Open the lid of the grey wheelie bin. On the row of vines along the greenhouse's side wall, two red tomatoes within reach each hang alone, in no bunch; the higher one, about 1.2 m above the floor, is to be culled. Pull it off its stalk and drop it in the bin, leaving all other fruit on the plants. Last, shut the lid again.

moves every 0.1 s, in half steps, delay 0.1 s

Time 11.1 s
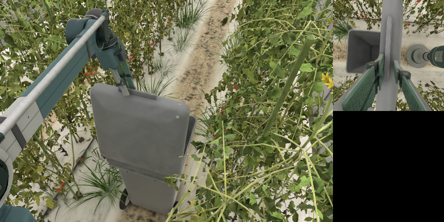C547 R457673444523597492472498404026e419585295

R472496397510504512500
R470500399510502510500
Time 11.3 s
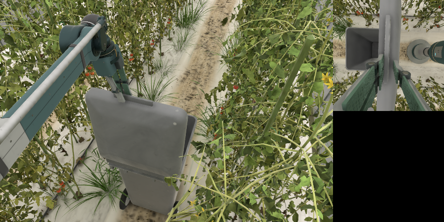C547 R454672433518598497471502404026e418584280

R472504401511502506500
R472506407511502504500
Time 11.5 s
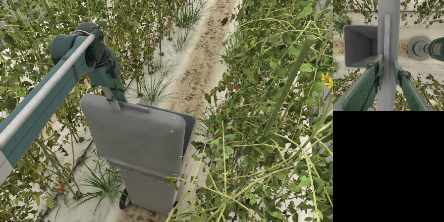C547 R451672422515599502470506405026e415584265

R473510416514500503500
R476512420514500503500
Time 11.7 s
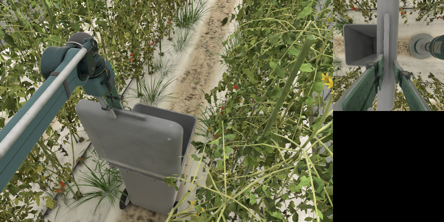C547 R448673412514599507469511405026e413586251

R479514429512500502500
R481514438512500500500
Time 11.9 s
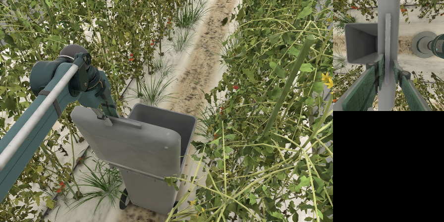C547 R445674403514598513470517406026e411589237

R482514446510500500500
R484514452510500500500
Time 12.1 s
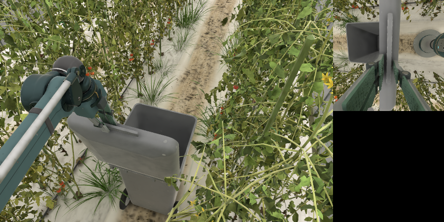C547 R443676396514597519470522407026e410593225

R488512463508500499500
R490512466506498499500
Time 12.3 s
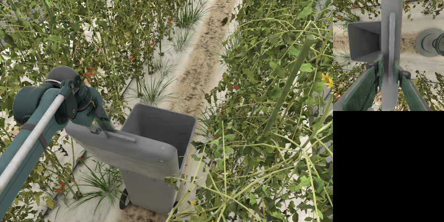C547 R442677391514596523470526408026e409596216

R493510474504498499500
R492510476504500499500
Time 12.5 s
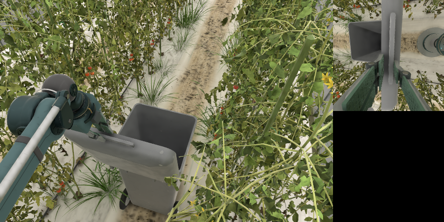C547 R441678388514596526471529409026e408600210

R493510480504500499500
R494510479504500499500
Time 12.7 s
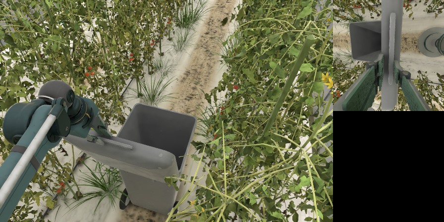C547 R440679386515595528471531410026e408602205

R495508483504500499500
R496508487504500499500
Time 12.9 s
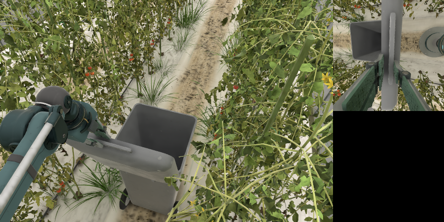C547 R439680383515594530471533410026e408604201

R498506491
hold
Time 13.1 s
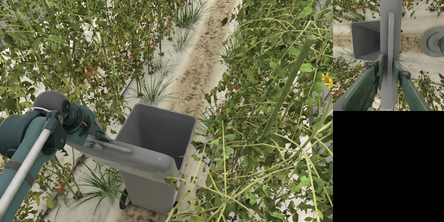C547 R439681382515594532471535411026e407606198

hold
R498490498
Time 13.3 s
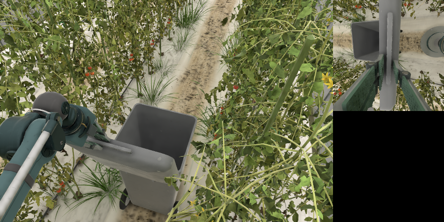C547 R439681381515594531471535411026e407607197

R499478496
R506464499
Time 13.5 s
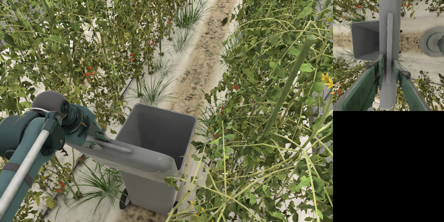C547 R438679381515594531471534411026e408607197

R520460512
R546468539498500498500
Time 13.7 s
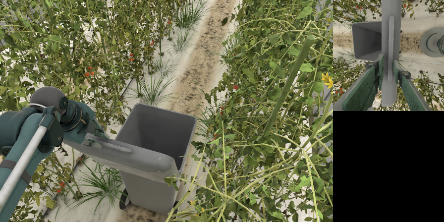C547 R439675381515594531471534411026e407607197

R572480562497498493530
R583494576494496489500
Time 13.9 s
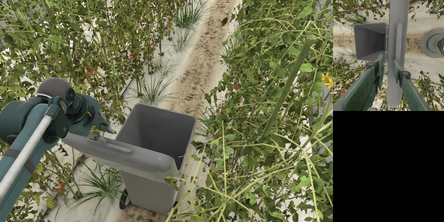C547 R445672386515594530472534410026e404604202

R585498577492496486500
R585502581493498484500
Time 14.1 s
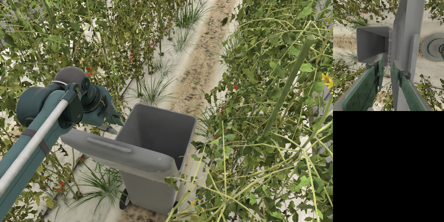C547 R455672395518594528475532409028e402598214

R587504579493498482500
R587506579495496483500
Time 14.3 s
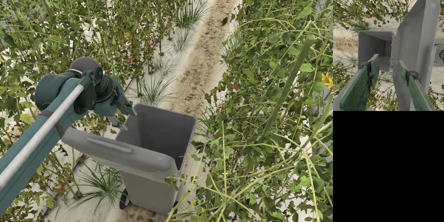C547 R464672403522594525477530407056e403593226

R587506579495496483500
R585506579493496482500
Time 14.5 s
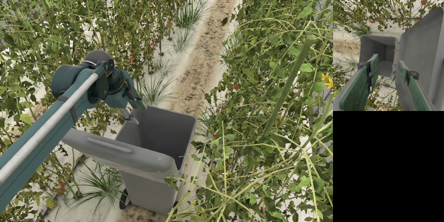C547 R474673412526594523480529406056e405589238

R585510579493496482500
R587512579495496483500
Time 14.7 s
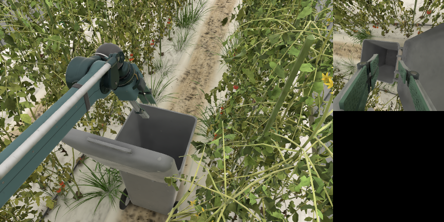C547 R483673421531593520483526405056e409586250

R587512577495496485500
R587512577495496485500
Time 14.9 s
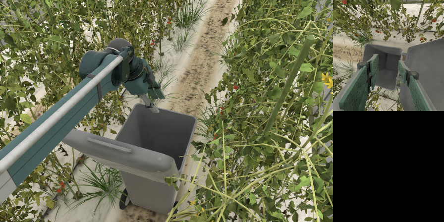C547 R493675429535592518486525404056e412584261

R587512577495496483500
R585514577495496483500
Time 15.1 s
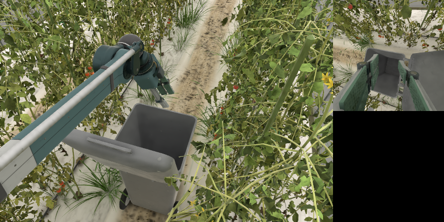C547 R502676438539591516488522403056e416584273

R587516577495496485500
R590516576495496485500
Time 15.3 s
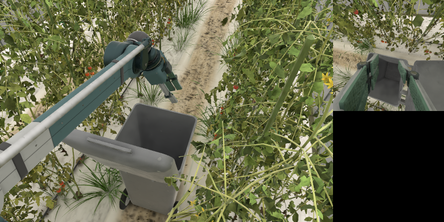C547 R512678446543589514491520402056e420584284

R588516575495494483500
R588518575493494482500
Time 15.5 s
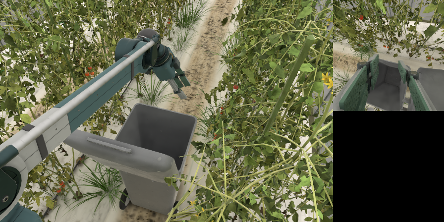C547 R522679454547587513493518402056e425585295

R588520575493496482500
R590522574495496485500
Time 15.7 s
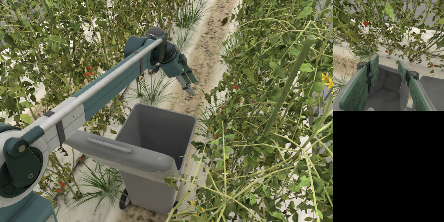C547 R531681462551585510496515401056e429587306

R589522571495494485500
R590524572495494483500
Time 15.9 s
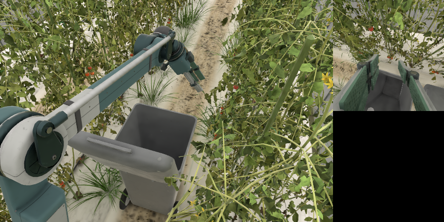C547 R541684470555583509498512401056e435590316

R590526572495494483500
R591530568495496485500
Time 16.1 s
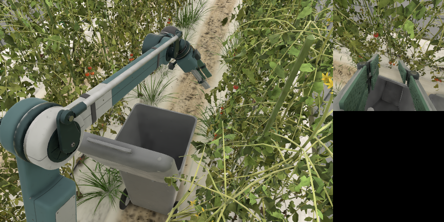C547 R551687478559580508500509400056e440594326

R590532563495496485500
R590536563495494483500
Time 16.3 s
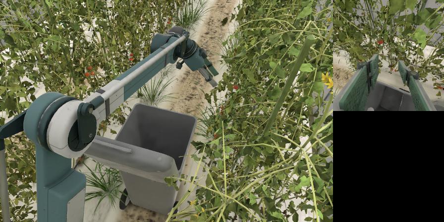C547 R561690485562578506502506400056e445599335

R589536557495494483500
R581538547496494487500
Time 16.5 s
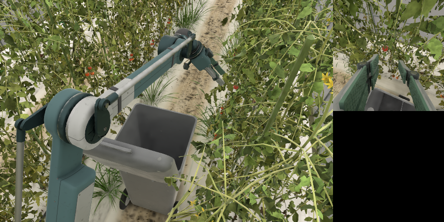C547 R571694491566575505504503400056e450604344

R567536535496494489500
R545526519498496489500
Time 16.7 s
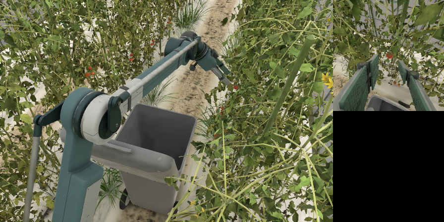C547 R580698496569572504505501400056e455610351

R524518513
R509506504
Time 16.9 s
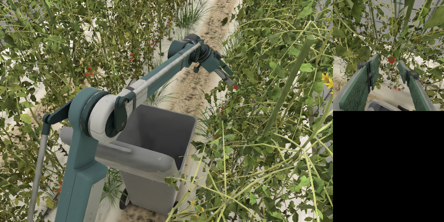C547 R584701498571570504506500400056e458613355

R502502502
hold
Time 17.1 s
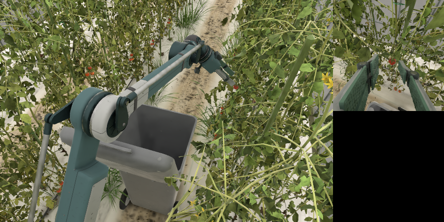C547 R585701498571570505506500400056e458614355

hold
R503508494500500500490
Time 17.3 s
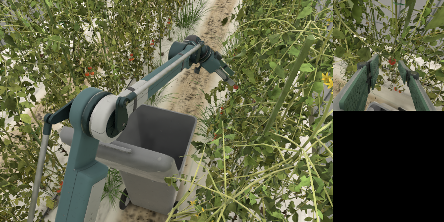C547 R585701498572570505507500400056e458614355

R508516489
R521528486
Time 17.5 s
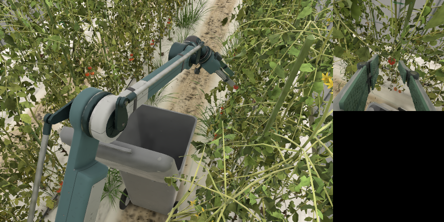C547 R586702497572570505507500400056e458613355

R529536485
R534538490500500500500
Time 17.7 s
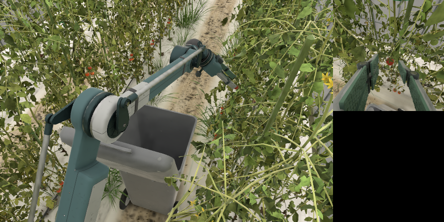C547 R588705496572569505507500400052e459614355

R533534498
R526526501
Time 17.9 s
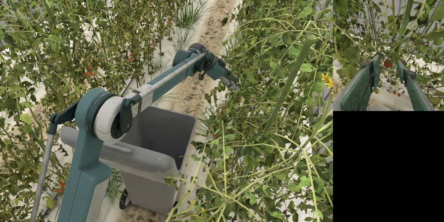C547 R592710495572569505507500400046e461615356

R520520500
R514514501
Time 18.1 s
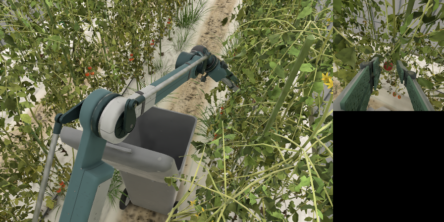C547 R595712495572569505507500400046e463617357

R514512501
hold
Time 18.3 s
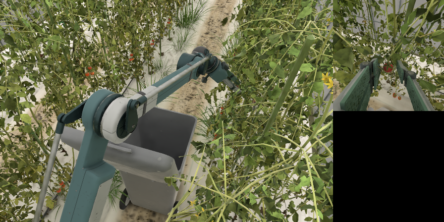C547 R596714495572569505507500400046e464618358

R502502498
R498500500500500500477
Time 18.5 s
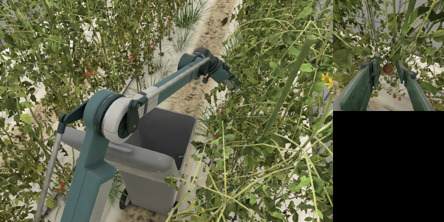C547 R597714495572569505507500400046e465618358

R500500500
hold
hold
